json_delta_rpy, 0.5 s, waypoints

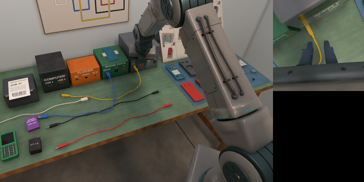R 496 -475 90, 12 -31 -94, -93 -38 0, 23. Base. Camera 217 328 718, 25 -69 -68, -92 -39 5

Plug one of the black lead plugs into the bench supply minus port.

{"arm": {"position": {"x": -45.7, "y": 29.7, "z": -9.9}, "rotation": {"roll": 0.2, "pitch": 0.1, "yaw": -34.7}}, "base": {"forward": -0.2, "left": 0.0, "turn_left": 0.0}}
